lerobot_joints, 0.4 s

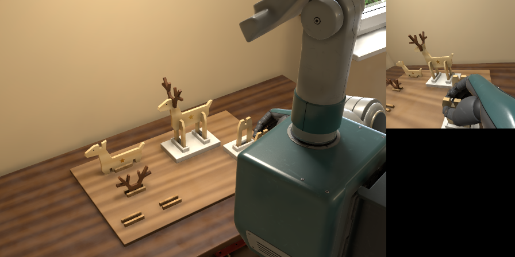R joints -16 45 28 77 108 -59 -20, 439 -458 121, 26 72 -64, 96 -26 10, 8, tips 17 40 124, 22 63 127, 4 62 126, -12 72 122, -28 75 109. Torso joints 795. Base. Camera -248 600 1035, 55 -60 -58, -74 -67 -1
{"j1.pos": -15.6, "j2.pos": 44.9, "j3.pos": 27.7, "j4.pos": 77.1, "j5.pos": 107.7, "j6.pos": -58.5, "j7.pos": -19.5, "grip.pos": 9, "thumb_x.pos": 16.7, "thumb_y.pos": 39.5, "thumb_z.pos": 124.4, "index_x.pos": 22.3, "index_y.pos": 63.1, "index_z.pos": 126.7, "middle_x.pos": 4.0, "middle_y.pos": 62.4, "middle_z.pos": 125.9, "ring_x.pos": -12.4, "ring_y.pos": 72.4, "ring_z.pos": 121.9, "little_x.pos": -27.9, "little_y.pos": 74.9, "little_z.pos": 109.3, "t1.pos": 795.5, "forward.pos": 0.0, "left.pos": 0.0, "turn_left.pos": 0.0}

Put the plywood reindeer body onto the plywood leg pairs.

{"j1.pos": -19.7, "j2.pos": 49.3, "j3.pos": 31.8, "j4.pos": 84.6, "j5.pos": 107.7, "j6.pos": -58.6, "j7.pos": -10.9, "grip.pos": 33, "thumb_x.pos": 15.5, "thumb_y.pos": 24.4, "thumb_z.pos": 124.5, "index_x.pos": 21.3, "index_y.pos": 70.1, "index_z.pos": 125.7, "middle_x.pos": 3.9, "middle_y.pos": 70.8, "middle_z.pos": 125.3, "ring_x.pos": -12.4, "ring_y.pos": 81.5, "ring_z.pos": 121.9, "little_x.pos": -27.5, "little_y.pos": 84.0, "little_z.pos": 109.5, "t1.pos": 795.1, "forward.pos": 0.1, "left.pos": 0.0, "turn_left.pos": 0.0}
